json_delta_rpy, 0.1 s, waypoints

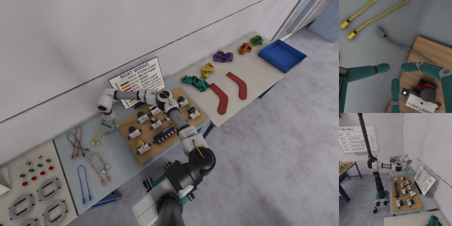R 608 73 132, 3 18 -98, -18 -97 -18, 24, tips 0 -18 200, 16 9 199, -16 9 200. Base. Camera 34 -43 1104, 38 -27 -89, -59 -81 0

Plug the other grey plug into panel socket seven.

{"arm": {"position": {"x": 15.4, "y": 27.8, "z": -8.0}, "rotation": {"roll": 6.0, "pitch": -1.7, "yaw": -5.4}, "thumb": {"thumb_x": 0.0, "thumb_y": -0.2, "thumb_z": 0.1}, "index": {"index_x": -0.1, "index_y": 0.0, "index_z": 0.0}, "middle": {"middle_x": -0.9, "middle_y": -0.2, "middle_z": -0.3}}}
